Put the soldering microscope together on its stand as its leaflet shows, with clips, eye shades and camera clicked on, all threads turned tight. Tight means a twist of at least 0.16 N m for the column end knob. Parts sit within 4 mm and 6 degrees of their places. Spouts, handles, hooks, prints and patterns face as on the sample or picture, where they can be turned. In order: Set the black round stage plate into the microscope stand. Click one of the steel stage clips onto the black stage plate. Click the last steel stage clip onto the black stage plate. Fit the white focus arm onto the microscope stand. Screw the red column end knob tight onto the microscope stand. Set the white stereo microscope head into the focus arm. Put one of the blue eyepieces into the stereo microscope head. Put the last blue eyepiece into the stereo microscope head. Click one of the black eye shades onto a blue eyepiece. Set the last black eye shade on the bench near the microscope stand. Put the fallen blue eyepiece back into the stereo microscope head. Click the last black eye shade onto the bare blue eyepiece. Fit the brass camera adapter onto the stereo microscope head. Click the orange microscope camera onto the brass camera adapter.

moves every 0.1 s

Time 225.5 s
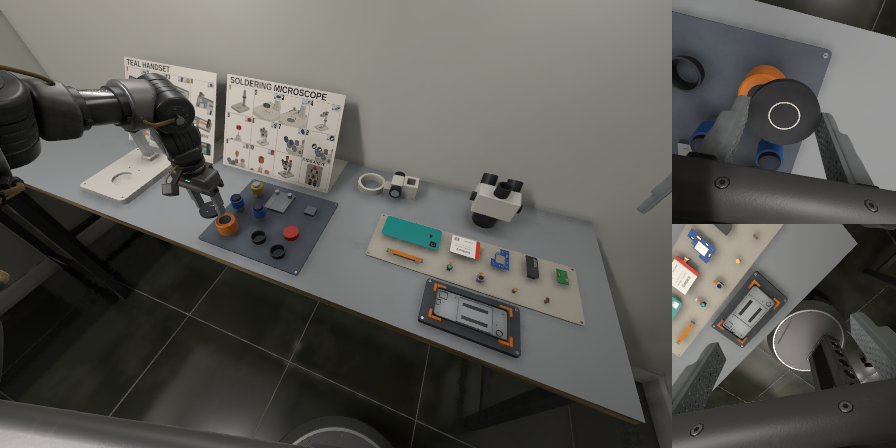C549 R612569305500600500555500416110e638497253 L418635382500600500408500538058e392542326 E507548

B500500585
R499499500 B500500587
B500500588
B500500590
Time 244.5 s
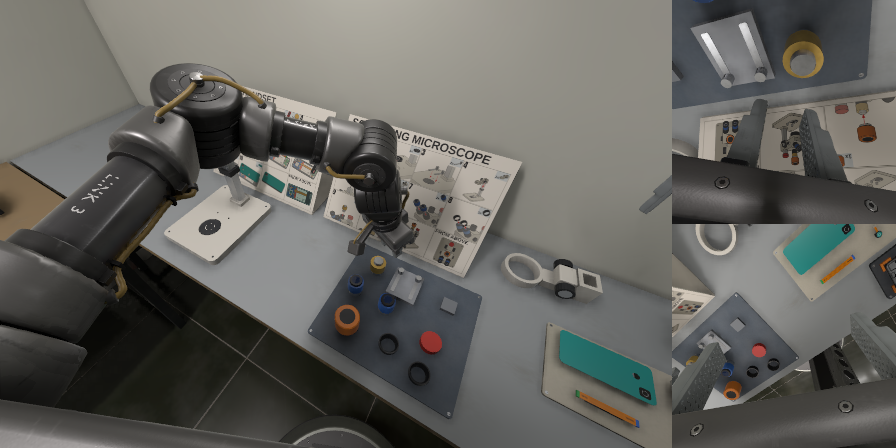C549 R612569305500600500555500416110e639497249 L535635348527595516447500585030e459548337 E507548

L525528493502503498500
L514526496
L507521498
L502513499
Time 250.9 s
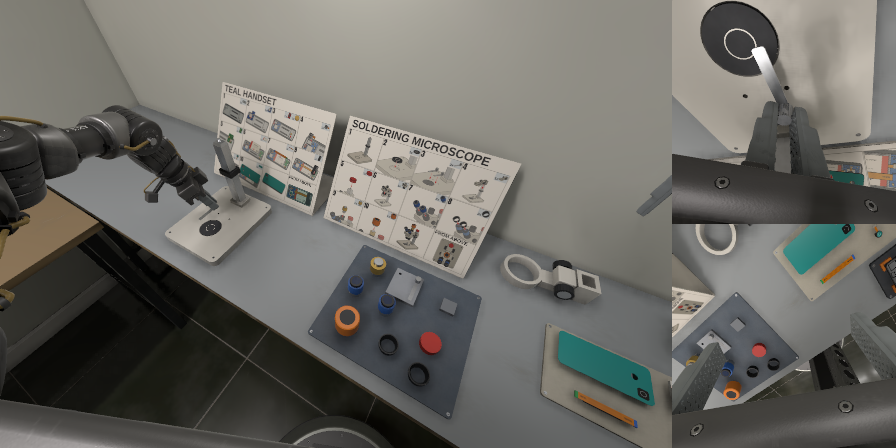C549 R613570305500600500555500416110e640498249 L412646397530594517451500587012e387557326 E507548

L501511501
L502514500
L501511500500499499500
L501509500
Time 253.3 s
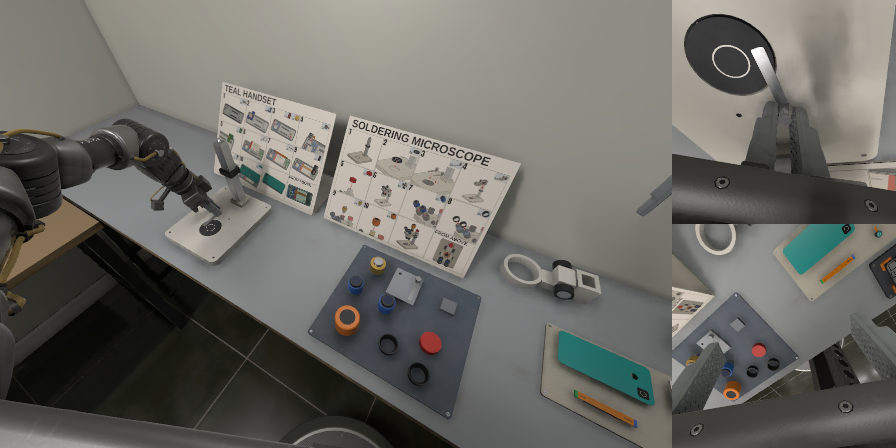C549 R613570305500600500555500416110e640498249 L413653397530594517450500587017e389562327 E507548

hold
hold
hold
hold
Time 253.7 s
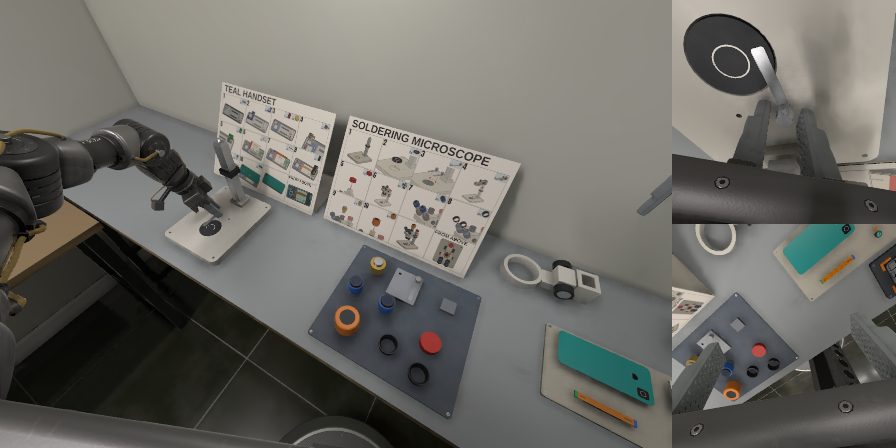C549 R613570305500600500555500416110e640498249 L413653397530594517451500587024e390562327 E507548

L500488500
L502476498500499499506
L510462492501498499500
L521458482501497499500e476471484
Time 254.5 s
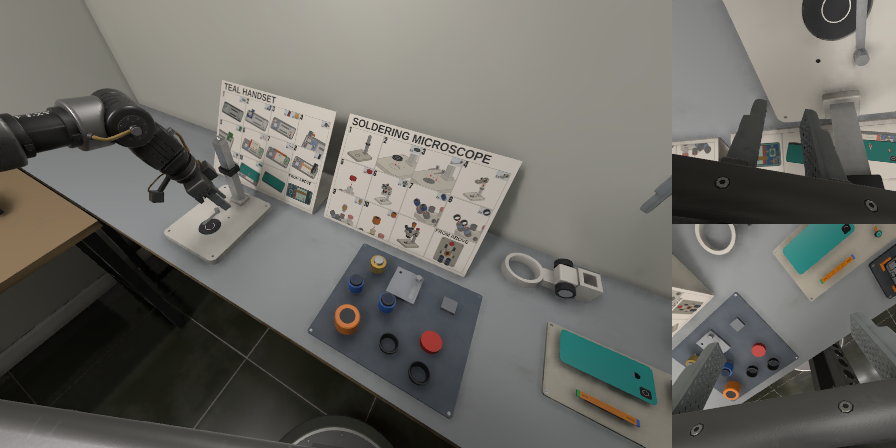C549 R613568305500600500555500416110e639497249 L427632385531593521446499584030e377549319 E507548

L550486463501497498500
L551491463500497498500
L553493464500498498500
L554495466501498498500e516496512
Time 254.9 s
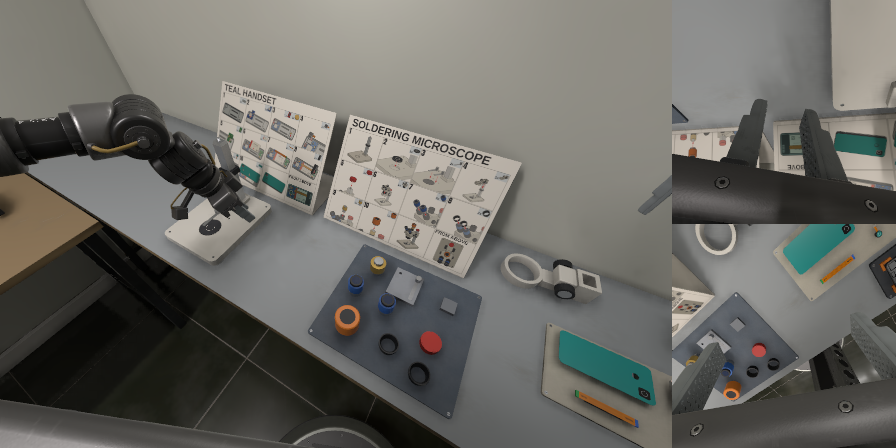C549 R613569305500600500555500416110e639497249 L449628370532592523443499582030e377549319 E507548

L554497468501497498500
L555498469501497498500
L556499471501497498500
L558501473501497498500
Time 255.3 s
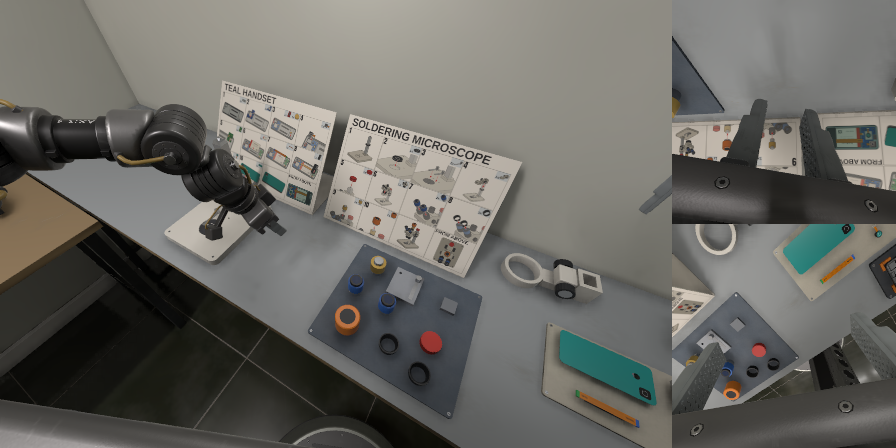C549 R613569305500600500555500416110e639497249 L467627360533591526440499580030e387548325 E507548

L558503475
L559503477501497498500e556499525
L559504479501497498500e561499523
L560505480501497498500e563499519
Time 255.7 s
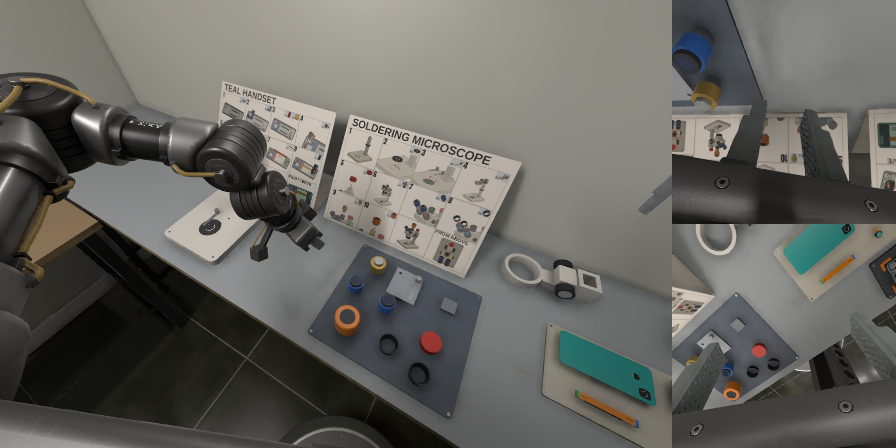C549 R613569305500600500555500416110e639497249 L492628350534590529436499577030e407548335 E507548

L560507482501497498500
L561508485
L561509487501497498500
L561510489501497498500
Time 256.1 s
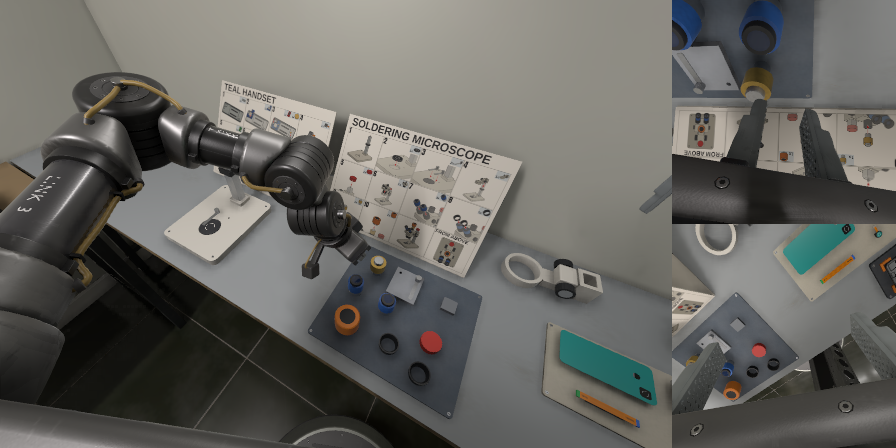C549 R613568305500600500555500416110e639497249 L515631344534589531433500574030e432550340 E507548

L561512490502497498500e566510499
L561512492502497498500
L558515494
L554517495501498498500
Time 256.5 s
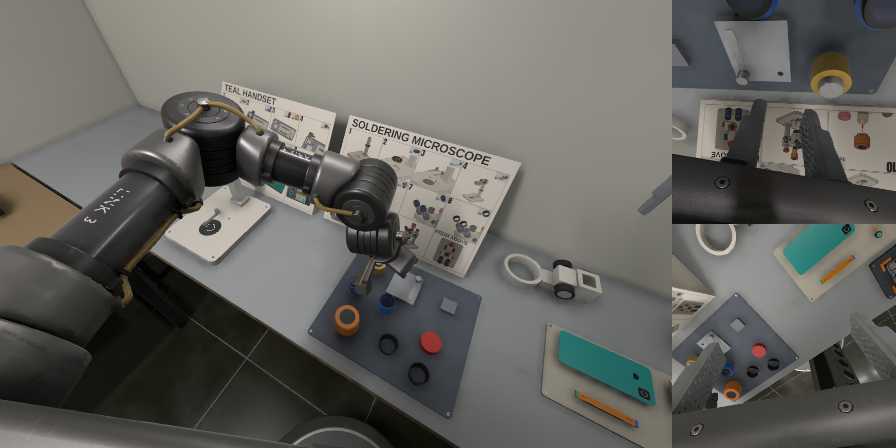C549 R612569305500600500555500416110e639497249 L538637341535587534431500572030e456555338 E507548

L546518497501498498500e543515488
L537518498e535514488
L525519499
L515517499
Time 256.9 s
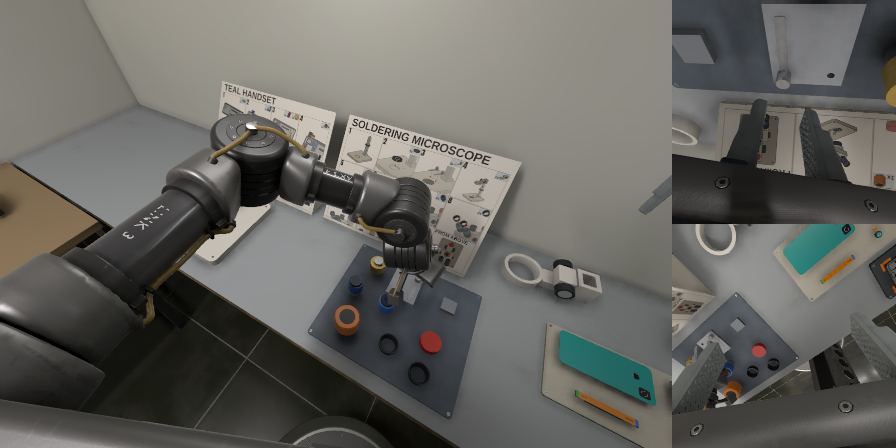C549 R612569305500600500555500416110e639497249 L550643340535587535429500571030e470561333 E507548

L507511500
L502505500
hold
hold
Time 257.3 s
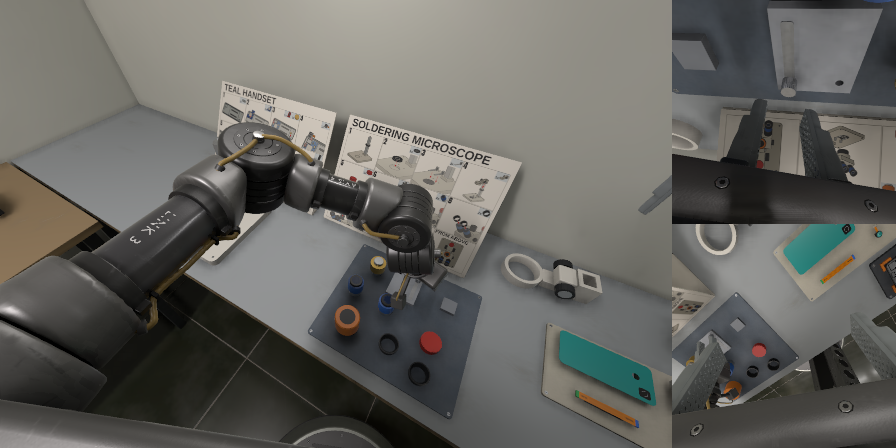C549 R613569305500600500555500416110e639497249 L552646340536587535429500571030e472564332 E507548

hold
L499508500
L499515501501499500500
L499519501
L500516500
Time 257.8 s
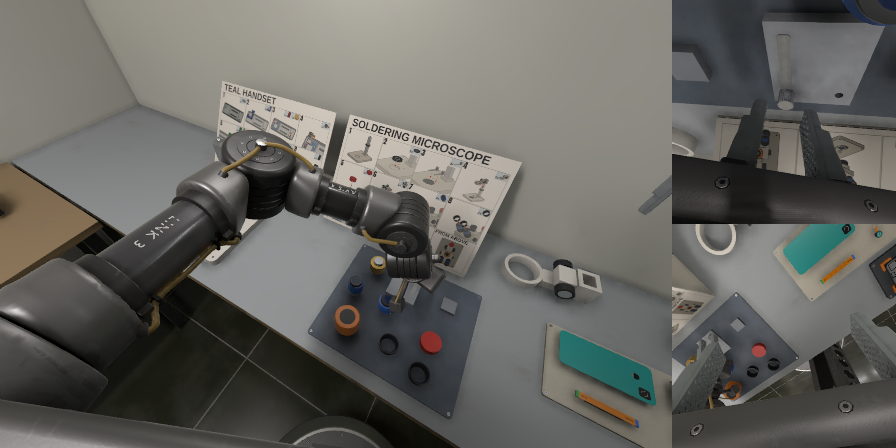C549 R613569305500600500555500416110e639497249 L552650340535586536429500570030e472567332 E507548

L499510500
hold
L499500500
L500500499500500500470
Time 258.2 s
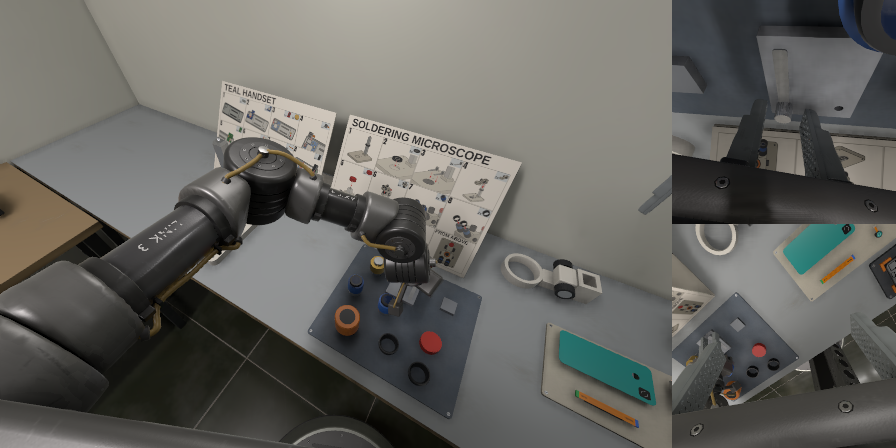C549 R613569305500600500555500416110e639497249 L552653340535586536429500570030e472569332 E507548

hold
hold
hold
hold
hold
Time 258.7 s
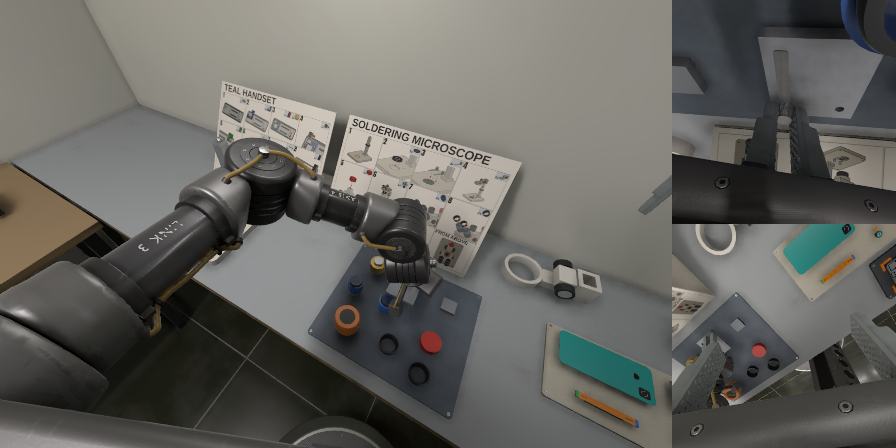C549 R613569305500600500555500416110e639497249 L552653340535586536429500570012e472569332 E507548

L499488501
L497476502e497481504
L488463505e489469508
L476459509e477466511
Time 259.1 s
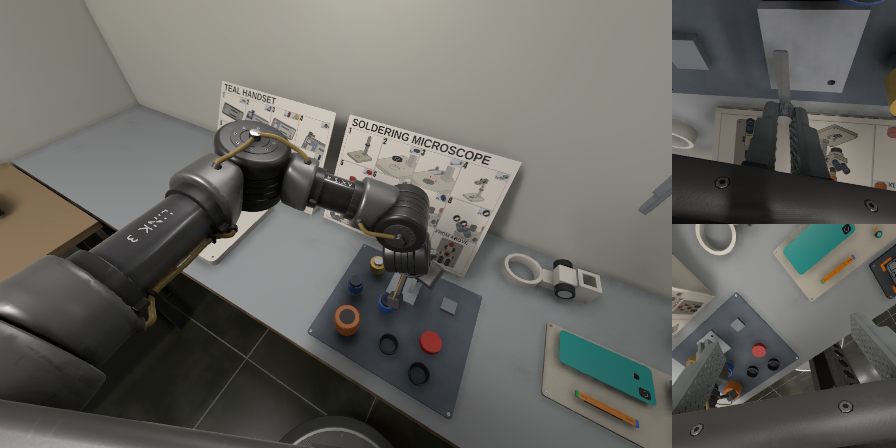C549 R612569305500600500555500416110e639497249 L549644341536586536429500570012e470563333 E507548

L462460515
L453467519
L446477521
L445482522
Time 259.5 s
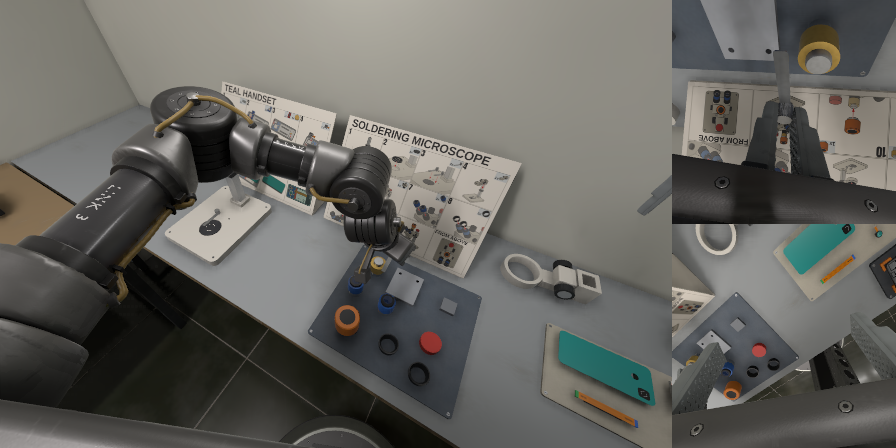C549 R613569305500600500555500416110e640497249 L532632348536586536429500570012e454554338 E507548

L444487523e440489506
L443489523e439488502
L443493522
L442494523
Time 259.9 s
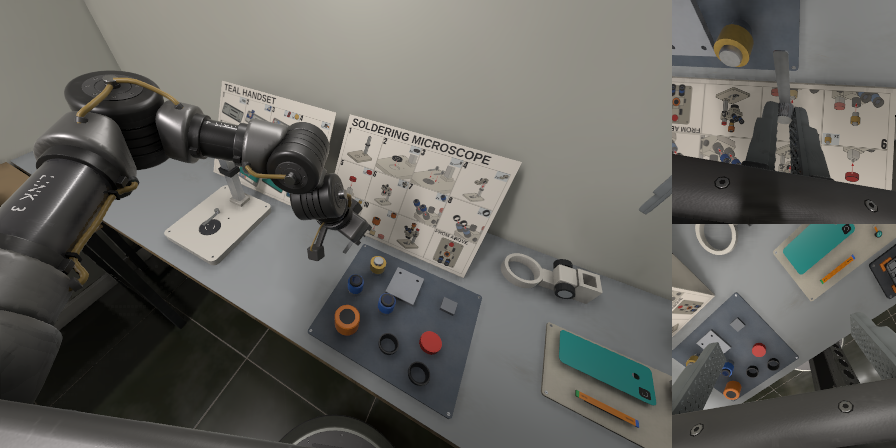C549 R613569305500600500555500416110e639497249 L510628357535586536429500570012e430549339 E507548

L442498522
L442499523
L443500522e443500484
L442501523e448499483
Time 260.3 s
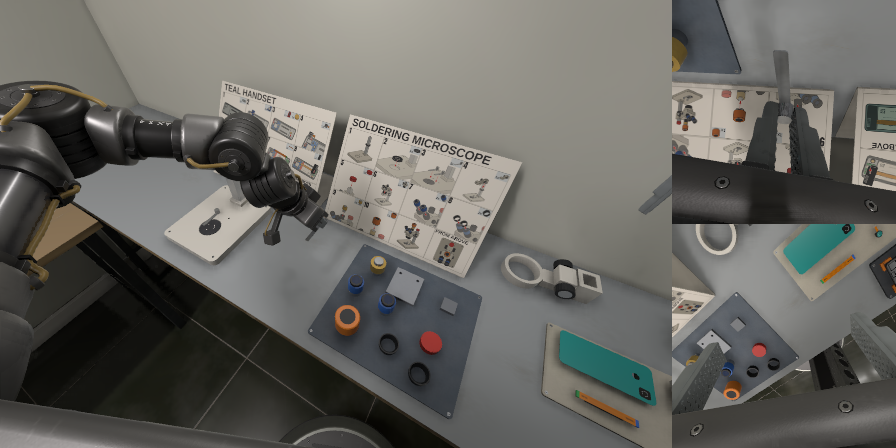C549 R613569305500600500555500416110e639497249 L489628365536586536429500570012e408550335 E507548

L442502523
L443504523
L443505523
L442506523
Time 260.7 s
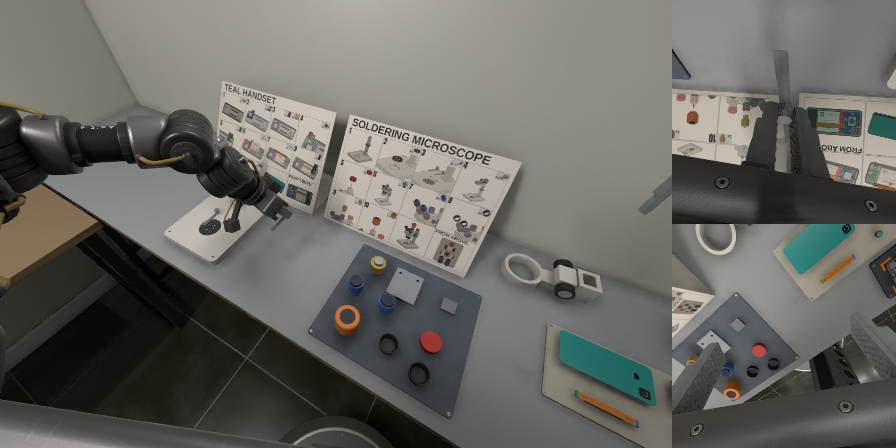C549 R613569305500600500555500416110e639497249 L467629374536586536429500570012e390552327 E507548

L443507523e466503478
L443509522e470502479
L444511522
L444512522500500501500
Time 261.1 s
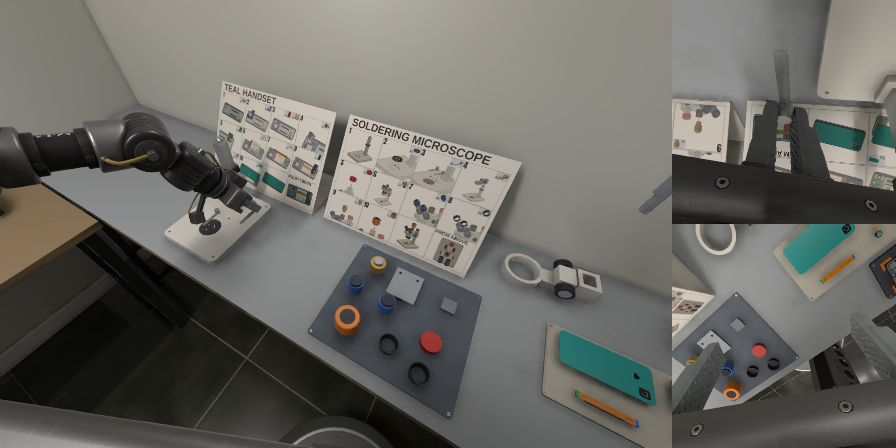C549 R613569305500600500555500416110e639497249 L445633383536586536429500570012e378553319 E507548

L446515521
L450517520
L458518517
L466518513
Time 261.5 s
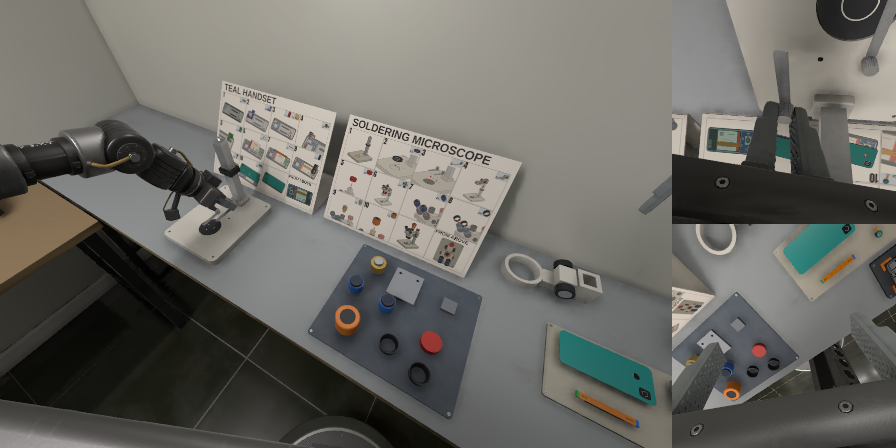C549 R613569305500600500555500416110e639497249 L429638389535587536429500571012e373557315 E507548

L477519509
L485518506e502506502
L494512503
hold
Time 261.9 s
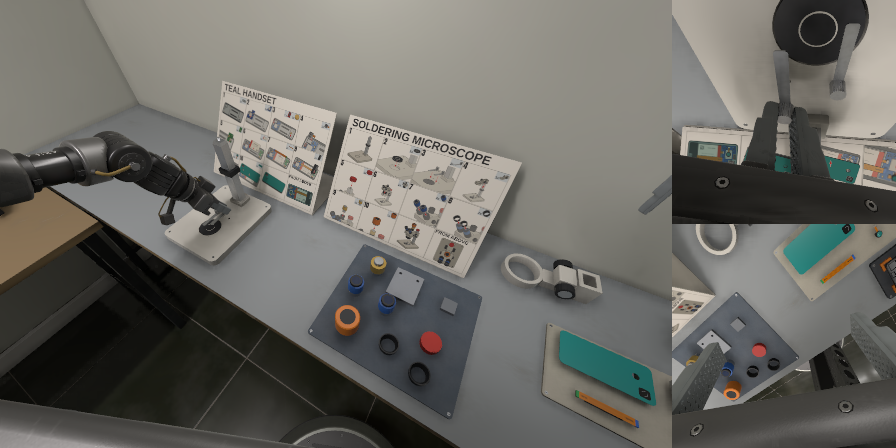C549 R613569305500600500555500416110e639497249 L422645392535587536429500571012e373559315 E507548

hold
L500499499
hold
hold
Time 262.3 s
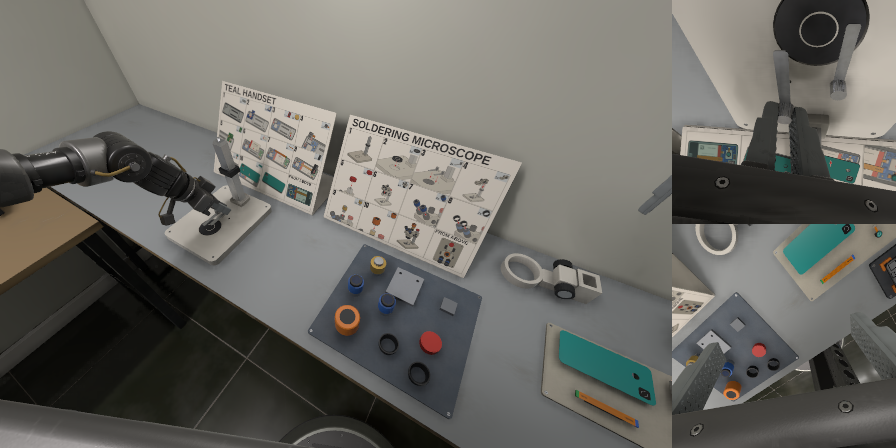C549 R613569305500600500555500416110e639497249 L422645392535587536429499570012e373560315 E507548

L500505500500500499500
L500511500
L500514500
L500512500
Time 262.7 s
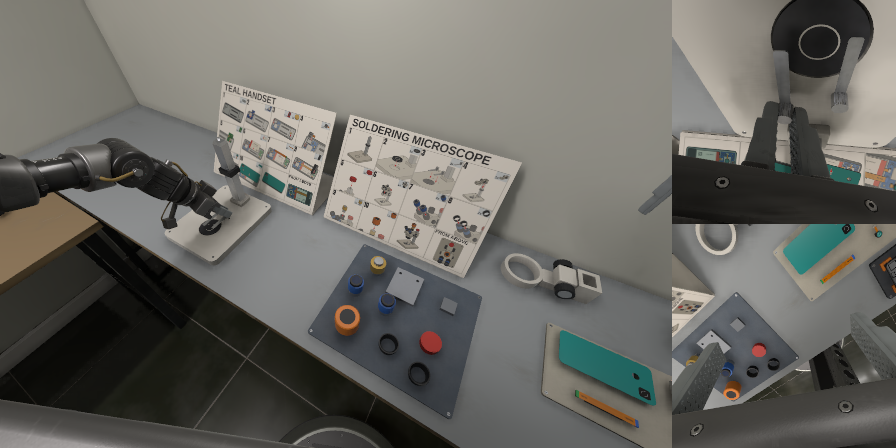C549 R613569305500600500555500416110e639497249 L422649392536586536429500570012e374562315 E507548

L500509500
L500507499500501500500
L500504500
hold
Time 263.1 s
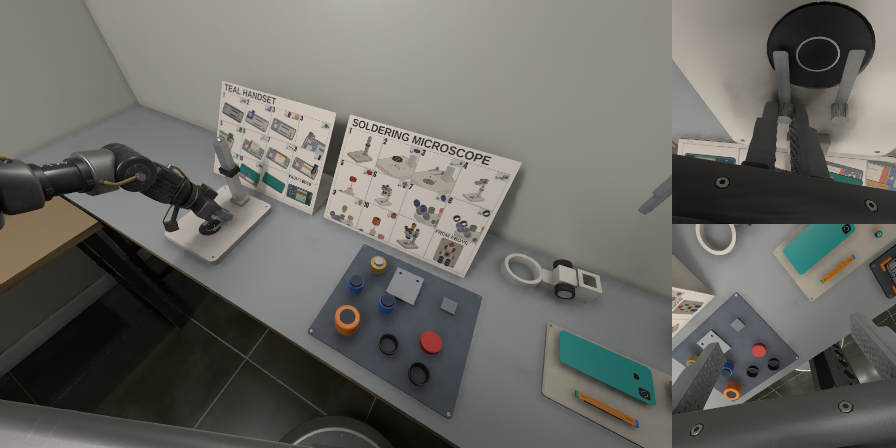C549 R613569305500600500555500416110e639497249 L422651392536586535430500571012e374563315 E507548

hold
L500500500
hold
L500501500
L500503500
L500505500
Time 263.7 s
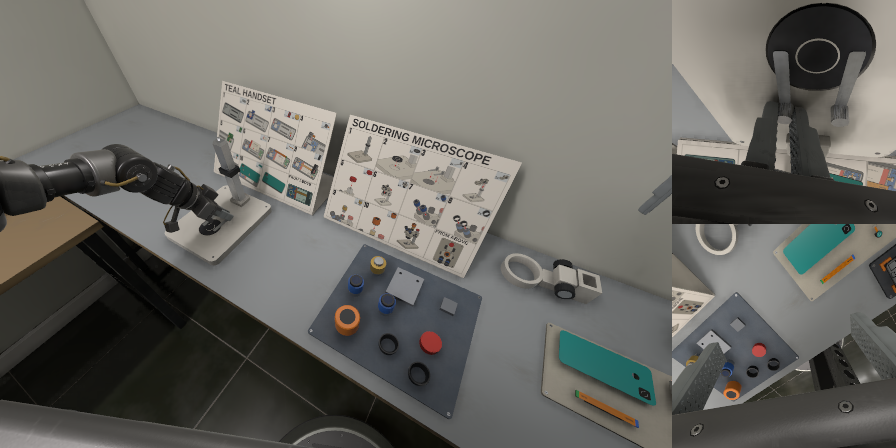C549 R613569305500600500555500416110e639497249 L422651392536586536430500571012e374564316 E507548

L500506500
L500507500
L500509500
L500510500
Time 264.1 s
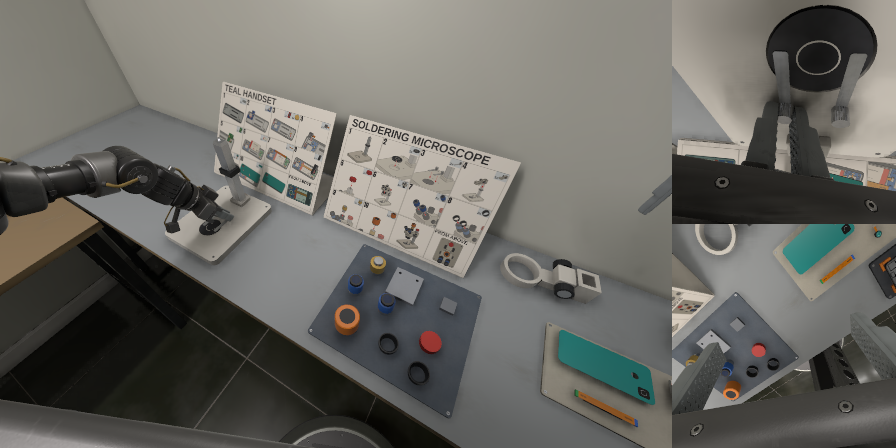C548 R612569305500600500555500416110e639497250 L422652392536586536430500571012e374564316 E507548

hold
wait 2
L500506500
L499502500499500500512
L500501500
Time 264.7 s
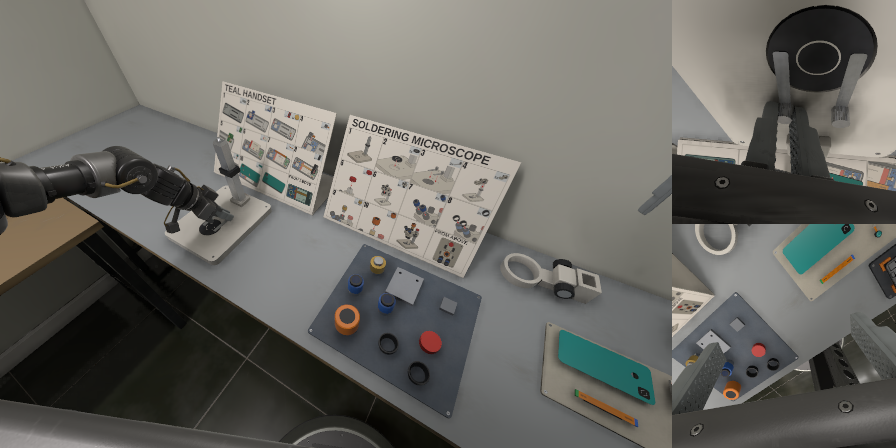C549 R612569305500600500555500416110e639497250 L422652392536586536430500571012e374564316 E507548

hold
hold
hold
hold
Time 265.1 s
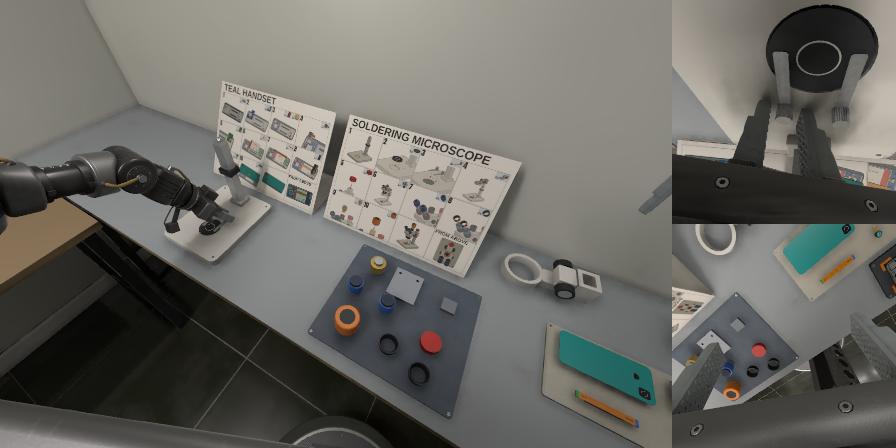C549 R613569305500600500555500416110e639497249 L422652392536586536430500571024e374564316 E507548

hold
L499489500500500501500
L500477499499500501540
L501463496498499502540
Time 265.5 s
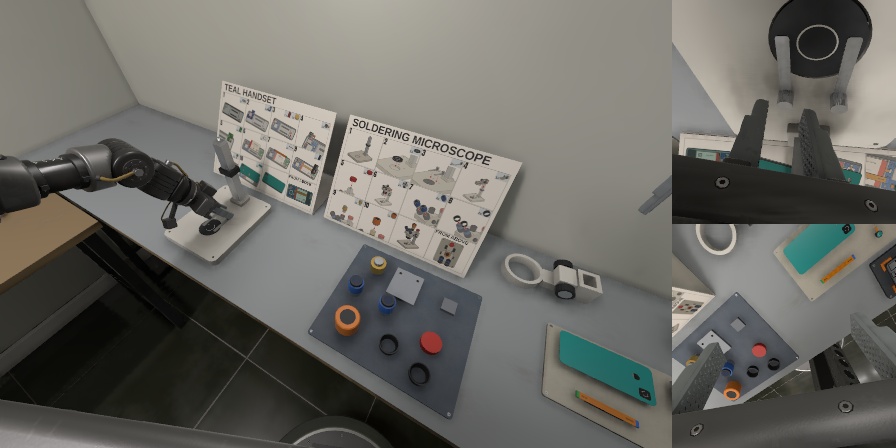C549 R613569305500600500555500416110e639497249 L422647392536586535430500571035e374562315 E507548

L505458490497499503540e495472499
L511457480496498504529
L518460469495499504500
L521461463495498505500
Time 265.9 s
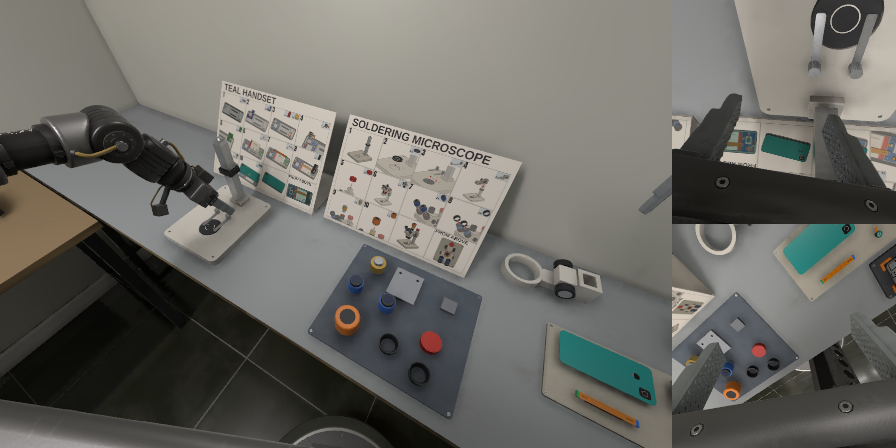C549 R613569305500600500555500416110e639497249 L427631383531590532428500569071e371552313 E507548

L522460462495498505500
L521459464495498505500
L519460467494499504500e505473501
L516465473495499504500e507473502
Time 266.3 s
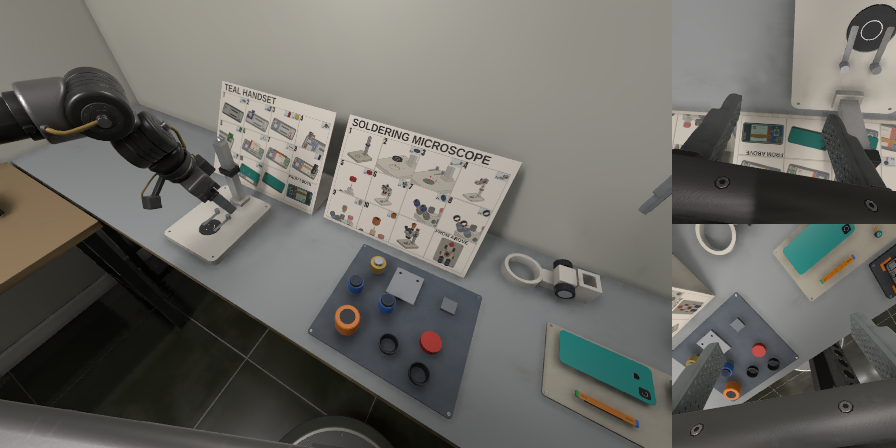C549 R613569305500600500555500416110e639497249 L433618372525593528426500568071e371543313 E507548

L513470478496499503500
L510477483497500502500
L507482487498500501500
L504490492
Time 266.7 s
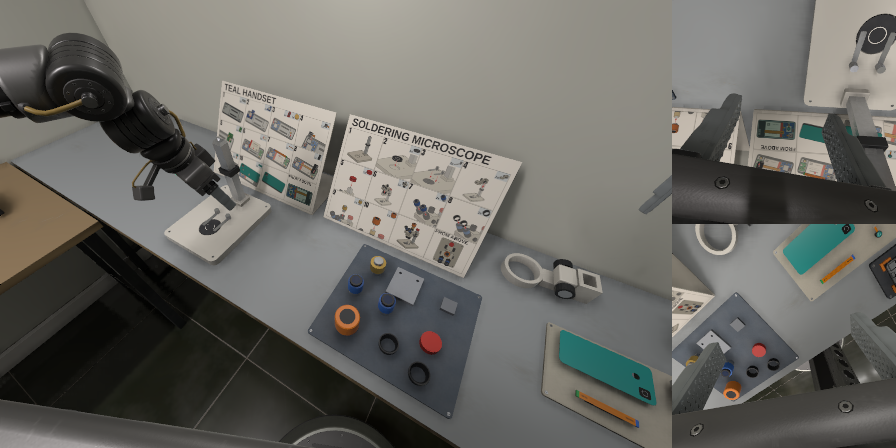C549 R613569305500600500555500416110e639497249 L438607364522595524426500567071e373536313 E507548

L502496497
hold
hold
hold
B500500498
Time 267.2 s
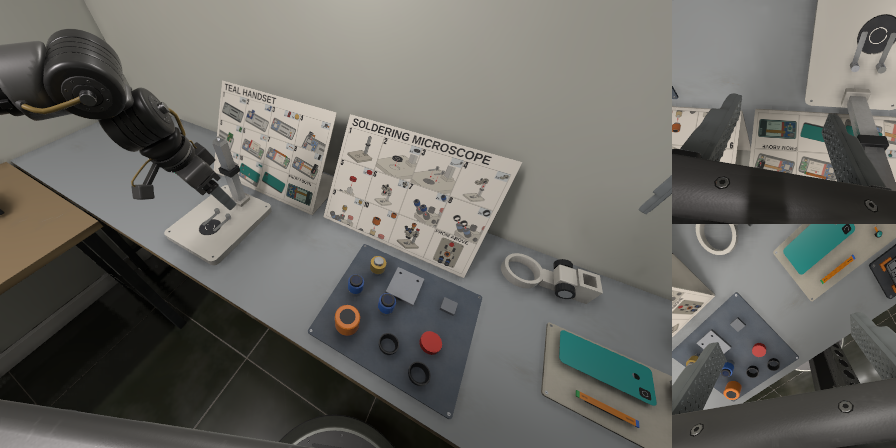C549 R613569305500600500555500416110e639497249 L438607364522595524426500567071e373535313 E507548

B500500493
B500500484
B500500475
B500500466
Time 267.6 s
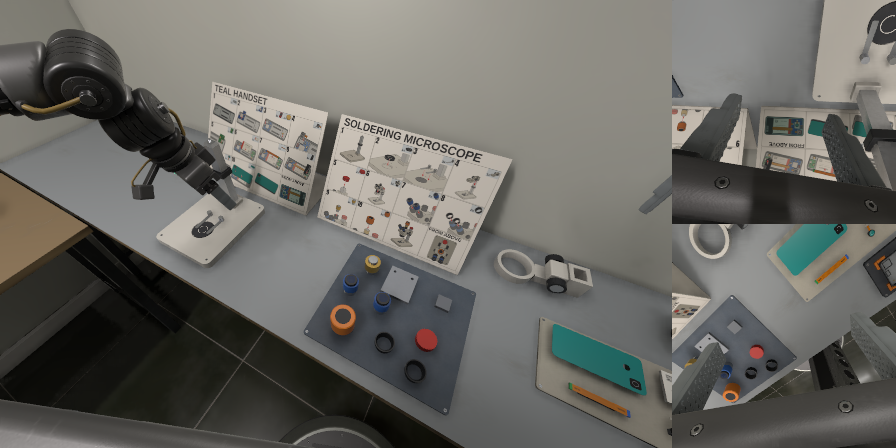C549 R613569305500600500555499416110e640497249 L438607364522595524426500567071e374535313 E507548

R502500499 L502500500 B500500459
B500500452
B500500445
R500500499 L501499500 B500500438
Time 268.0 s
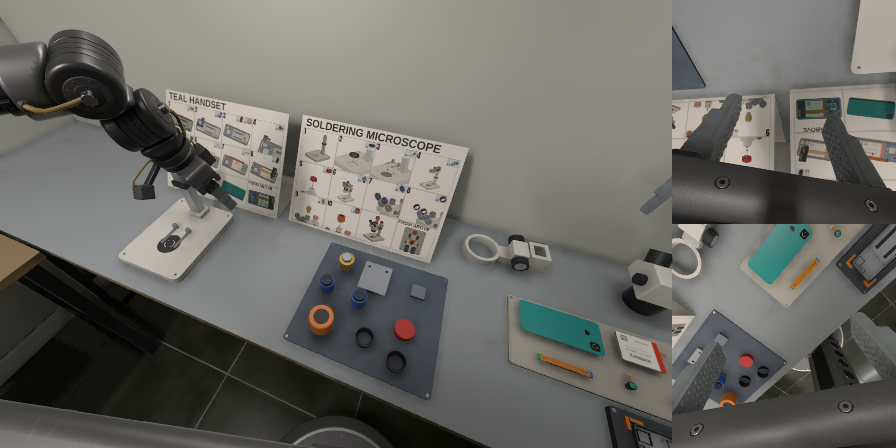C549 R613569304500600500555500416110e640497246 L438607364522595524426500567071e376535315 E507548

B500500432
B500500427
R501500499 B500500423
B500500418
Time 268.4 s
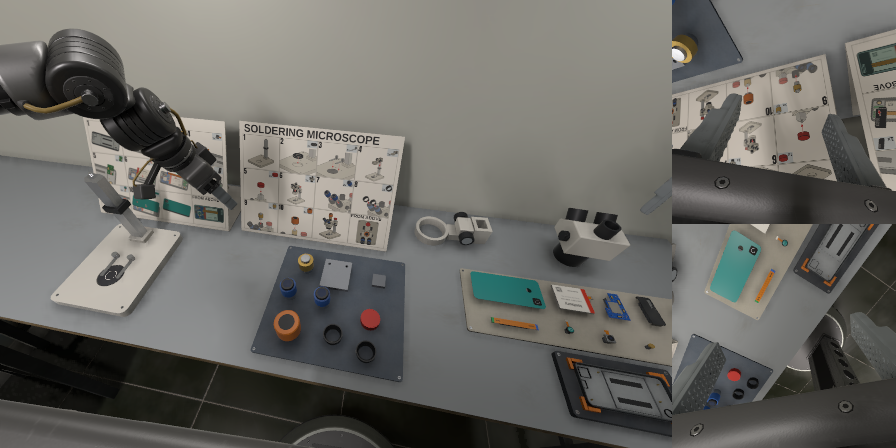C549 R613569304500600500555500416110e639497249 L438607364522595524426500567071e374535313 E507548

B500500414
L501500500 B500500412
R501500499 B500500412
B500500411
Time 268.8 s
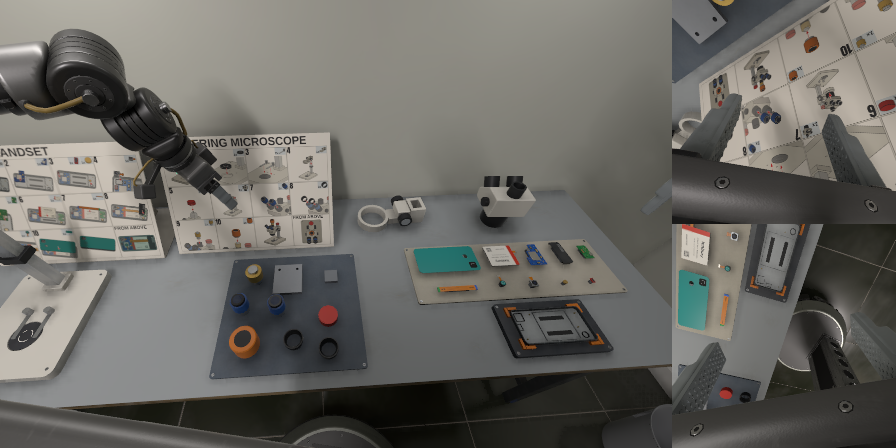C549 R613569304500600500555500416110e640497249 L439607364522595524426500567071e374535313 E507548

B500500412
B500500412
B500500414
B500500418
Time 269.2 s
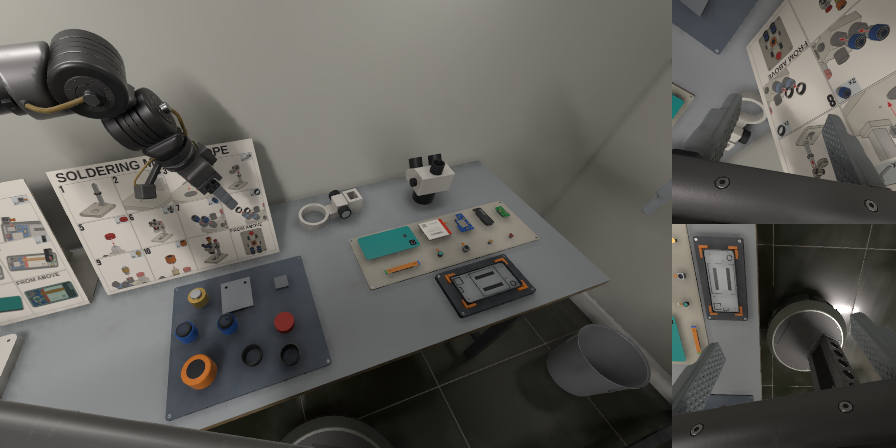C549 R613569304500600500555500416110e640497248 L439607364522595524426500567071e374535313 E507548

B500500422
B500500427
L499500499 B500500431
B500500436
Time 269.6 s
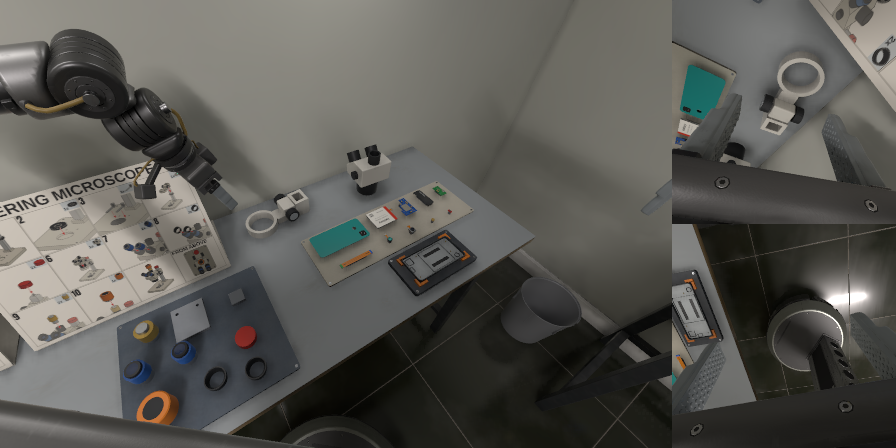C549 R613569304500600500555500416110e640497248 L439607364522595524426500567071e374535313 E507548

R499500500 B500500444
L499500500 B500500451
L498500500 B500500458
R499499501 B500500466
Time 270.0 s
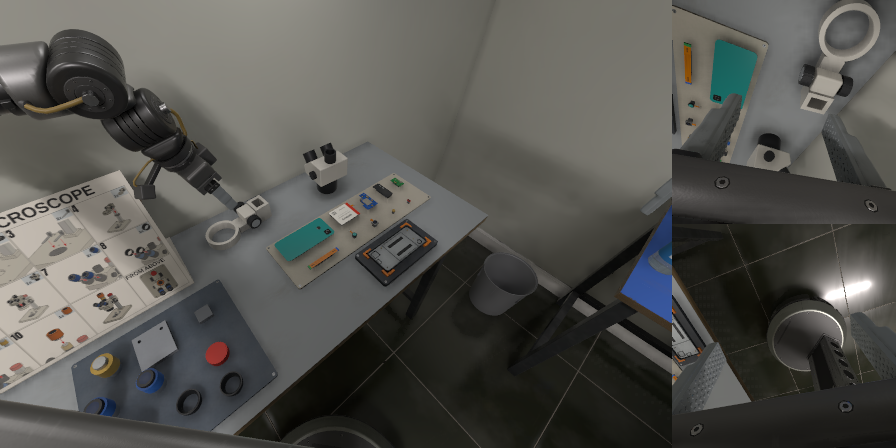C549 R613569304500600500555500416110e639497249 L438607364522595524426500567071e374535313 E507548

B500500475
B500500483
R499500501 L498500499 B500500491
hold
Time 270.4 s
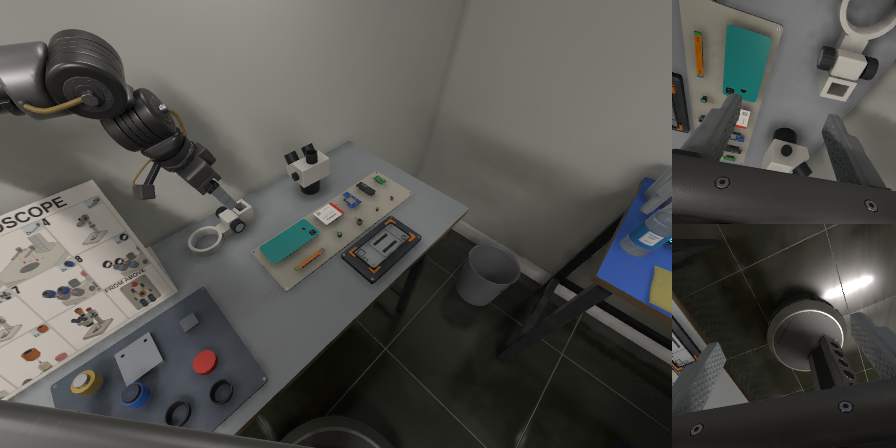C549 R613569305500600500555500416110e639497249 L438607364522595524426500567071e373535313 E507548

hold
hold
hold
hold
L498508507
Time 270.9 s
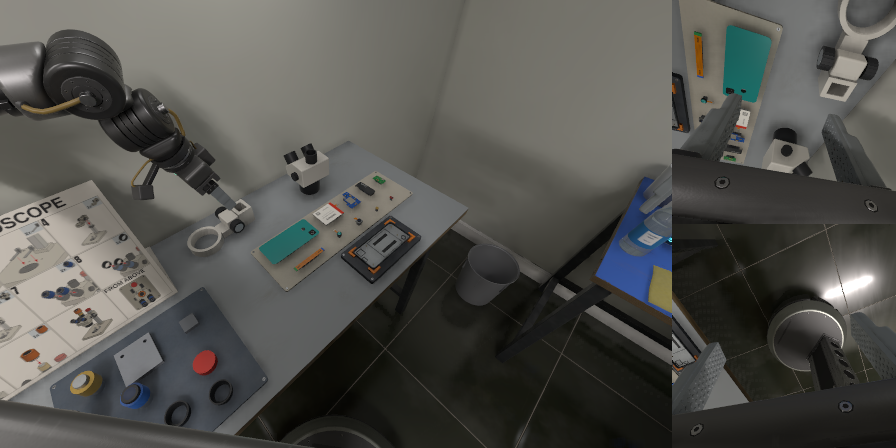C549 R613569305500600500555500416110e639497249 L438607364522595524426500567071e373535313 E507548

L495516514499500501500
L491526522
L489528525499500501500
L486524521499499501500
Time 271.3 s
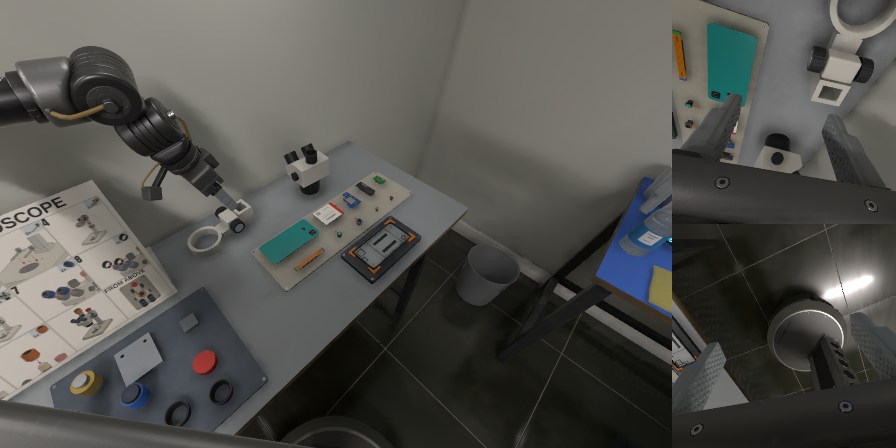C549 R613569305500600500555500416110e639497249 L436613369521595523426500567071e375539316 E507548

L485516516
L488515520
L491520528499500501500
L495529536498500502500
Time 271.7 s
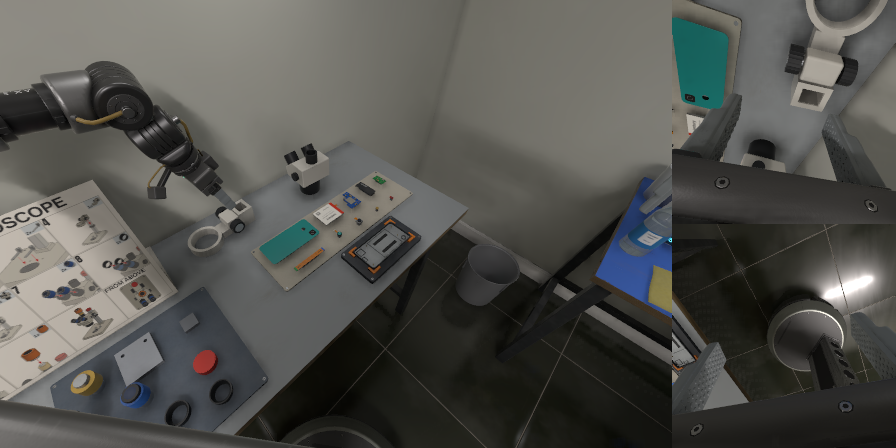C549 R613569305500600500555500416110e639497249 L431621377520595522425500567071e378543319 E507548

L497533539e530512523
L498534534499499502500e529514521
L498530526
L499526516
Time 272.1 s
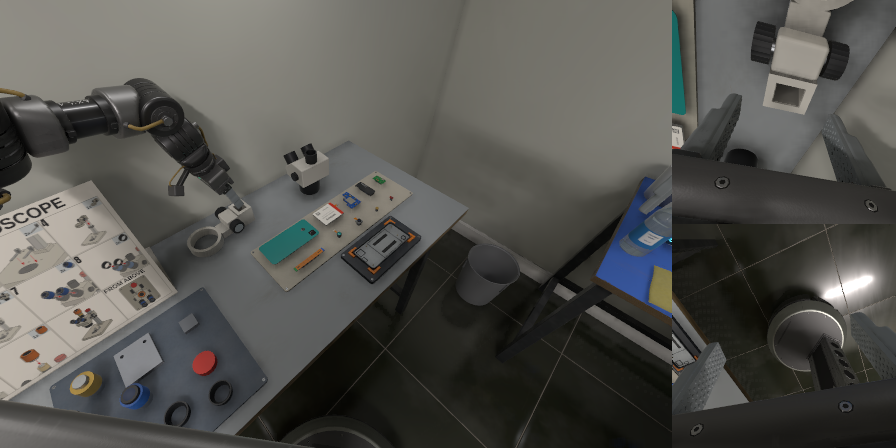C549 R613569305500600500555500416110e639497249 L429634391518597519425500566071e389549326 E507548

L499521509
L499513504500500501500
L500505501
hold
